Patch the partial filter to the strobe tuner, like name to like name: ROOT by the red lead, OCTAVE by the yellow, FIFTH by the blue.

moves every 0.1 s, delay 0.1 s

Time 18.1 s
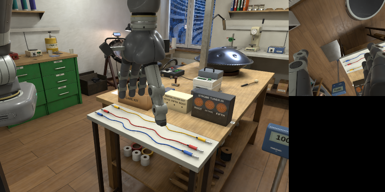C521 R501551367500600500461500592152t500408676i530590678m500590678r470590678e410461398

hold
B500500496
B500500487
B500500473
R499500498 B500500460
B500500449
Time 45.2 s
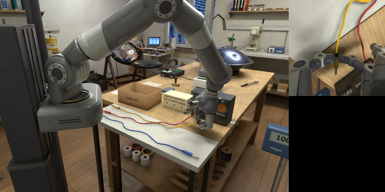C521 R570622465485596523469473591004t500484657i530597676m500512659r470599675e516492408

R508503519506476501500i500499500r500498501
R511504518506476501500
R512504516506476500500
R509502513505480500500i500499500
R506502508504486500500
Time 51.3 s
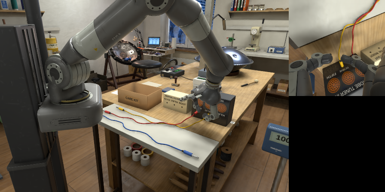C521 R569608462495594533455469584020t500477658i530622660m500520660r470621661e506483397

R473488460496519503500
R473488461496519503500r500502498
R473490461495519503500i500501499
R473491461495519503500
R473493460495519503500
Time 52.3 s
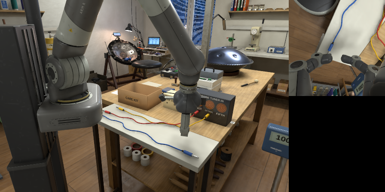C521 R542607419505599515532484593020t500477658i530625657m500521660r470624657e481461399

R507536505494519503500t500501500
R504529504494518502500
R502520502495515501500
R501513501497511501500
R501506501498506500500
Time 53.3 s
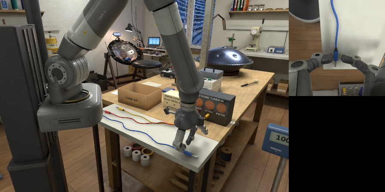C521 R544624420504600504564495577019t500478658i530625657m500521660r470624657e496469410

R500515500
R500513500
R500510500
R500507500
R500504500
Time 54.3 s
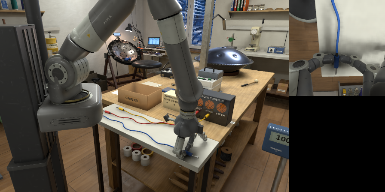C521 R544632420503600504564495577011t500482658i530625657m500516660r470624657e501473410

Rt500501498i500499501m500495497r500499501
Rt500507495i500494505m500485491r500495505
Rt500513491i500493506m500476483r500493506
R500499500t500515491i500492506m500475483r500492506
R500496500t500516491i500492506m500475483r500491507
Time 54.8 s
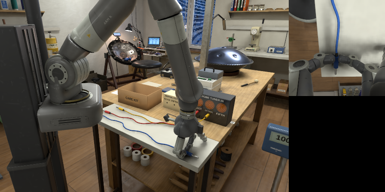C521 R544632420503600504564495577005t500483656i530619661m500512659r470618663e501473410

R500491500t500516491i500492506r500494504
R500485500502494500500t500516491i500492505m500475484r500497502
R502481502503488501500i500492505
R509478507504482501500i500492505m500474483r500502499
R516478515506477501500i500492505
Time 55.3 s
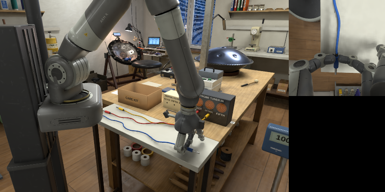C521 R545625421502600507554493584005t500484657i530607670m500512659r470606672e495469405

R525482524506475501500i500492505
R531487530506475501500i500493503
R534491535507475501500
R535494535507475501500
R534497534506476501500i500498501
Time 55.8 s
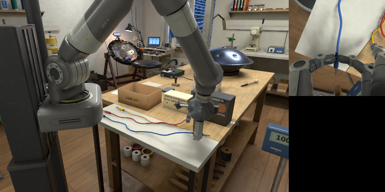C521 R560616437495598518509483598005t500484657i530596675m500512659r470608670e503478399

R534500534506476500500
R534507535506475500500
R533512533506475500500
R529514529507476500500
R524513526507476500500
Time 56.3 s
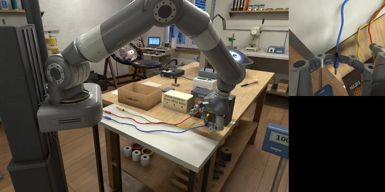C521 R577619453484596523468473591005t500484657i530595676m500512659r470608670e516494401

R519510521506475500500
R515506517506476500500
R511503512505480500500
R507502508503486499500
R503501504502493499500
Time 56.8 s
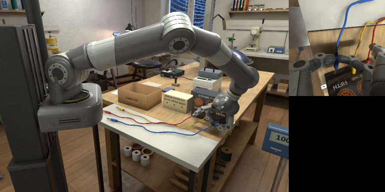C521 R587623464472593524433463565005t500484657i530595676m500512659r470608670e526514409

R501500502
hold
hold
R502500503
R505500505499499500500
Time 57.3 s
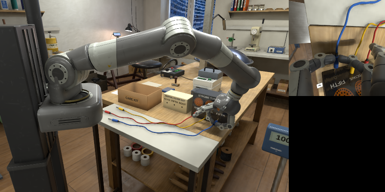C521 R588623465471593524429462560005t500484657i530595676m500512659r470608670e527516410

R506500506
R505500506500500500500
R504500506
R505500506
R505500507501499499500
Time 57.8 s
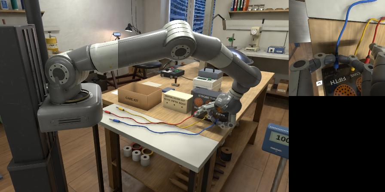C521 R591623468471593524429463559005t500484657i530595676m500512659r470608670e528519414

R505500507503498498500
R504499506504498496500
R505499507506497495500
R505499508507497494500
R505499507508497494500
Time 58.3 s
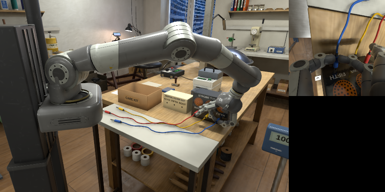C521 R593623471476593529424463554005t500484657i530595676m500512659r470608670e528520412

R506498509508496494500
R507499511507496495500
R507499511504497496500
R506499509
hold
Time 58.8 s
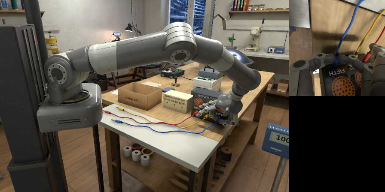C521 R595623474481591537419465547005t500484658i530595676m500512659r470608670e528520408

hold
R502499504
R500499502
R499499501
R498499500
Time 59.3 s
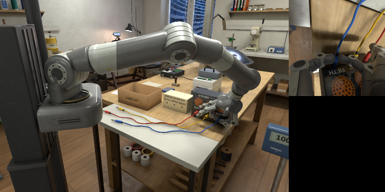C521 R595623474482591537419465547005t500484658i530595676m500512659r470608670e528519407

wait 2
R499499501t500513492m500480488
Rt500505497m500492496
R499497500t500499500m500501500
R499494497t500498500m500502500
R498489493500497499500t500497500m500503500
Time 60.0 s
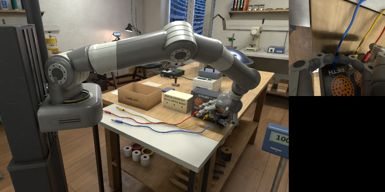C521 R595622474482591537419465546008t500482659i530595676m500513660r470608670e527518407

R497485489500494499500t500498499
R494482485499491498500i500511494m500503500r500506496
R488482483498489497500t500498499i500519489m500504500r500508494
R474485489498488497500t500497500i500520488m500505500r500508494
R460491496498488497500i500518488r500508494
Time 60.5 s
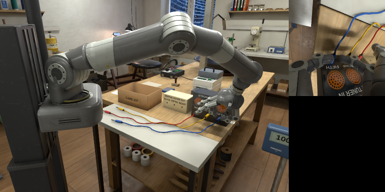C521 R591614467481593533411469534015t500479658i530608669m500517660r470614666e523508402

R452495504498488497500i500511492r500509493
R450497508498489497500i500508494r500507494
R450499510498489498500
R450500511498488498500
R450500512498488498500i500501499r500501499e488481500
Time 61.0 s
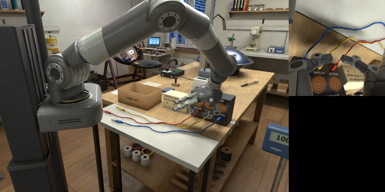C521 R567612469480595526404476517020t500477658i530623658m500520660r470623658e516495398

R450500513498488498500e488482502
R450500514499488498500e488481508
R451501516499488498500r500502498e489482512
R452501518498488497500e491484515
R452501518498488497500e491485518
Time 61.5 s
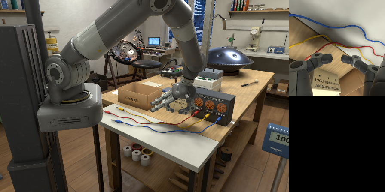C521 R537613478481597517402482493020t500477658i530624657m500520660r470623659e508482404

R452501520498488498500
R453500522498489498500
R455500524498489497500
R455501525499488497500
R456502527499488497500
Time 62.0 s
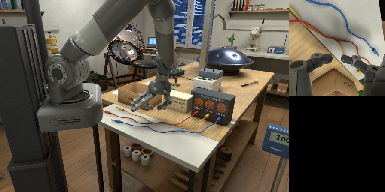C521 R514613489484598510404487474020t500477658i530624657m500520660r470623659e504476415

R458501529498488497500
R458501531498488498500
R458502531499488497500
R459503531499489497500
R460503531498489497500
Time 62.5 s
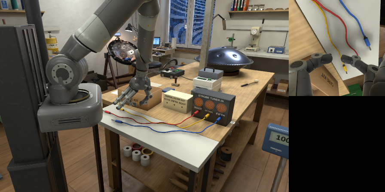C521 R491614505488599504412491453020t500477658i530624657m500520660r470623659e500473435

R462506531498488497500
R465508528499488497500
R474513519499488497500
R484516512499489497500
R493515505499491498500
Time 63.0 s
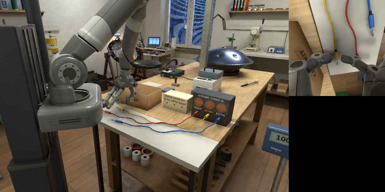C521 R471620521494600497426494433020t500477658i530624657m500520660r470623659e495478460

R498511502500493498500
R500506500500496499500
hold
hold
hold
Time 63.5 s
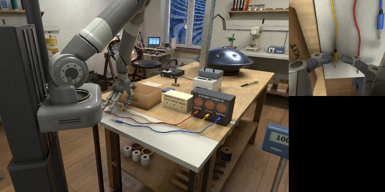C521 R470624522497600496432495427020t500477658i530624657m500520660r470623659e495480464

R499506501
R499512503
R499515503
R499513501
R500510500
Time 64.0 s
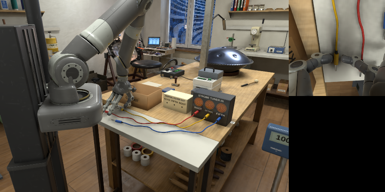C521 R469629523496600496432495427020t500477658i530624657m500520660r470623659e496484468

R500507500
R500504500
R500502500t500504500m500496500r500502498
Rt500505500m500495500
hold
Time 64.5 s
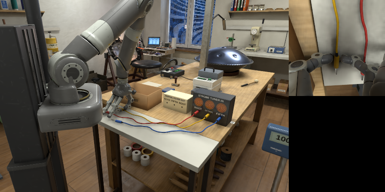C521 R469632523497600496432495427015t500479658i530624657m500517660r470622659e496485469

Rt500504500m500495500
Rt500503500m500495500
Rt500498500m500499500
Rt500504497i500497502m500491494r500501499
Rt500511493i500493506m500481487r500497502
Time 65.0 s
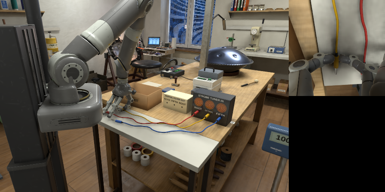C521 R469632523497600496432495427009t500482657i530623658m500514660r470622659e496485469

Rt500516490i500492506m500475483r500493505
R500496500i500492506r500492506
R500491500t500516491i500492506m500476485r500495504
R501485499500504503500t500516491i500492505r500498501
R502480497500510507500i500492505
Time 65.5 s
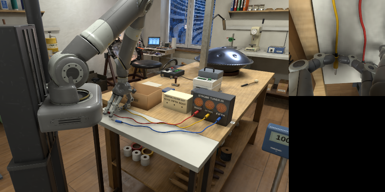C521 R469628523495600496430494429005t500484656i530611667m500512659r470609670e497483466

R505477489499515510500i500492505m500475484r500499500
R508477480499518513500i500492505r500495503
R512481471499519514500i500492505r500493504e521495449
R516486464499519514500i500492504r500493504
R523491464499519514500
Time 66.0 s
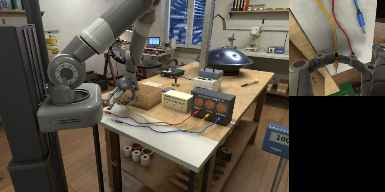C521 R473618513475597500415478452005t500484657i530600674m500512659r470603673e504480448

R533494469499520514500i500496502r500496502
R542498482498520515500
R546502495498520515500
R547505505499520515500i500499500r500498501
R547506510499520514500
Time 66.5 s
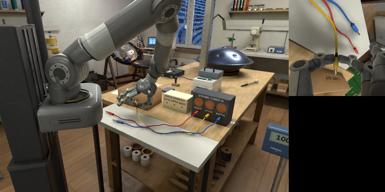C521 R495616504451586514413452489004t500484657i530595676m500512659r470599675e518493419

R546506513499521513500
R545507515499521513500
R540508515499520514500
R534508515499520514500
R526508515499521513500
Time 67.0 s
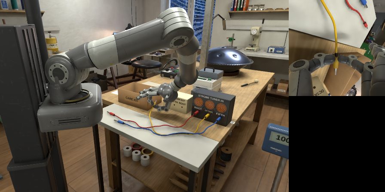C521 R518619512439571534431430522004t500484657i530595676m500512659r470598675e527513415

R518508513499521512500
R511507510500517511500
R507505507500513508500
R503503504500508504500
hold
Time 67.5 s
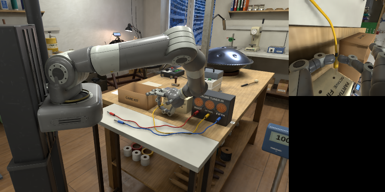C521 R525622517438561550453421539004t500484657i530595676m500512659r470598675e529522411

hold
R503501502
R505502504
R505501506
R505500506
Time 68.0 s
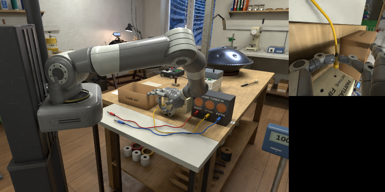C521 R526623518439561551453420539004t500484657i530595676m500512659r470598675e530524412

R505500506
R505500506
R505500506501501500500
R505500506
R506500506501502499500
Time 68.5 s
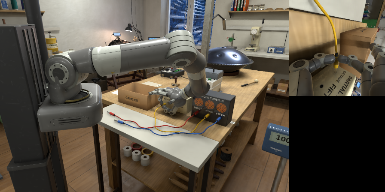C521 R529623522439560552454420538004t500484657i530595676m500512659r470598675e530526415

R506500506501503499500
R506499506502503499500
R506499506502503498500
R507500508502503498500
R508500509
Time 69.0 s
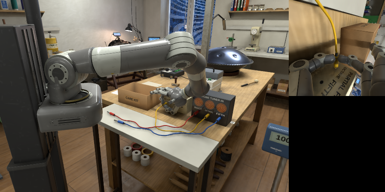C521 R531623524443560556454420539005t500484657i530595676m500512659r470598675e530527414

R508500508501502499500
R506499506
R505499505
hold
R504499503
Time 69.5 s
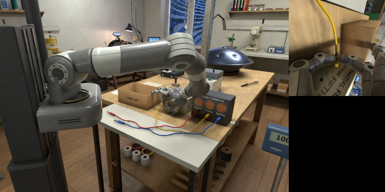C521 R532623526444560557454420539005t500484657i530595676m500512659r470598675e530528415

R502499501
R501499499
R500499498
hold
hold
R500500500t500508496m500486492
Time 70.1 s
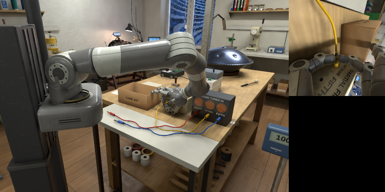C521 R532623526444560557454420539005t500484657i530595676m500512660r470598675e530527414

R501500500t500500499m500499500
R502498498500500500500t500498500m500501500
R502495495500499500500t500497500m500502500
R501492491500495497500t500497500m500502499
R500488487500490493500t500499500i500508496m500504500r500508496
R497484483501484489500i500516491r500516491
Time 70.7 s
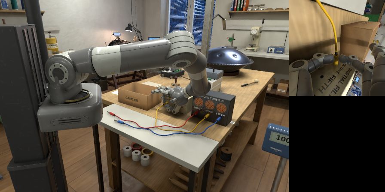C521 R533620522443562555449422536010t500481657i530595676m500514660r470598675e529523413

R491483480501480487500t500497500i500517490m500505500r500516490
R483486480500478486500t500497501i500516490m500504500r500511492
R477491482500478486500t500497501i500512491r500505496
R474495483500478486500i500510492r500507494
R473497483500478486500i500507494m500501500r500506495
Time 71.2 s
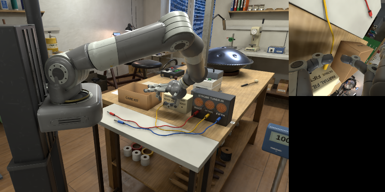C521 R525614512445576534422438510018t500478658i530618662m500520660r470613667e525507414

R472498484500478486500i500505496
R472499484500478487500r500506495
R472499484500479487500
R472499484501479486500
R471499484501478486500
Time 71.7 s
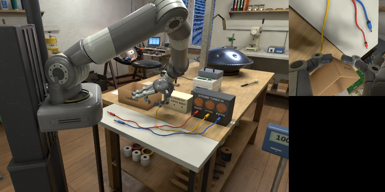C521 R510613503457589515411461475020t500478658i530625657m500521660r470614666e517492416

R471500484500478486500r500505496
R471500484500479486500
R472500483501480486500r500505496
R474500484501483489500r500505496
R478499487500487492500r500505496
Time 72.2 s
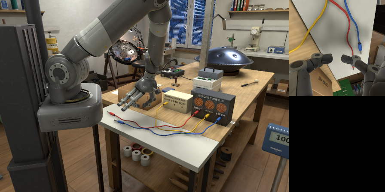C521 R494614494479598503421485440020t500477658i530625657m500521660r470618663e504476421

R488500493499493496500r500505496
R496500498r500505496
R500500499500500500500
hold
Rr500502498
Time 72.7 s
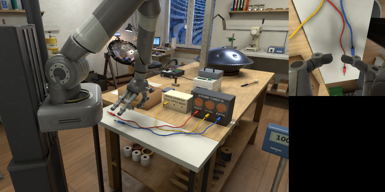C521 R490614491485599501426489433020t500477658i530625657m500521660r470623658e501473423

hold
R501501501
Re502498505
Re504495506
Re506494507
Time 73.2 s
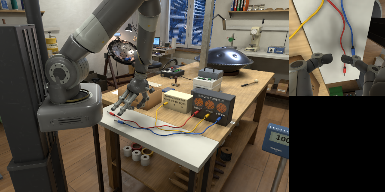C521 R490614491484599501426489433020t500477658i530625657m500521660r470623659e502472424

Re507494508
Re508493510
Re509492511
Re509491512
Re508491513
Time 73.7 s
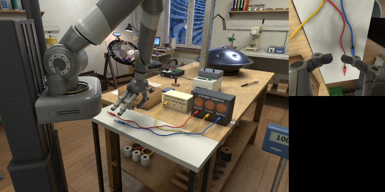C521 R490614491484599501426489433020t500477658i530625657m500521660r470623659e507468430

Re508491513
Re507491513
Re507492513
Re506492512
Re505493510
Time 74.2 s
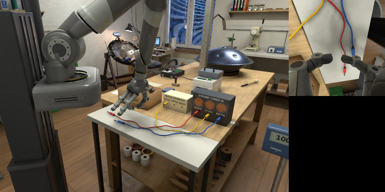C521 R490614491484599501426489433020t500477658i530625657m500521660r470623659e511464435

Re504494509
R499499500e503495507
Re501496505
hold
R500499500
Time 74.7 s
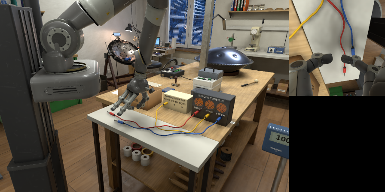C521 R490614491484599501426489433020t500477658i530625657m500521660r470623659e513462439

hold
hold
R493501495500498499500
R485504491500495497500
R478507487500494495500
R475508486500493495500
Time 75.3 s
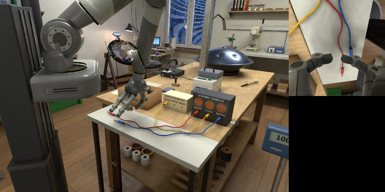C521 R486615489487599501429492430020t500477658i530625657m500521660r470623659e509459447

R475509485500493495500
R479511487500493495500e484499534
R483512490500492495500e500510520
R489512493500493495500
R493510496500494496500
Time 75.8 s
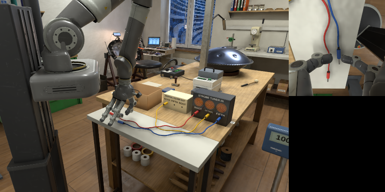C521 R474621482497600500440498420020t500477658i530625657m500521660r470623659e504461461

R496506498500496497500
R498502500
hold
hold
R500507500500499500500
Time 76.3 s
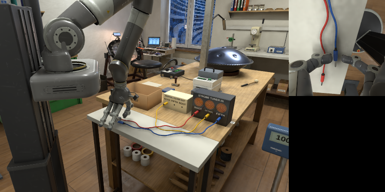C521 R473624481500600500443500418020t500477658i530625657m500521660r470623659e505463462

R500513500500498500500
R500514500
R500513500
R500510500
R500507500
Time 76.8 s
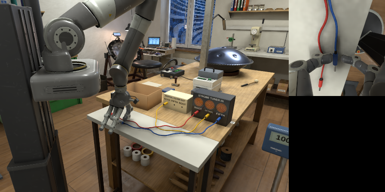C521 R473630481500600500445500417020t500477658i530625657m500521660r470623659e509470464

R500504500
R500502499t500504500m500496500r500502498
Rt500505500m500495500
R500500500500499500500m500495500
Rt500504500m500495500
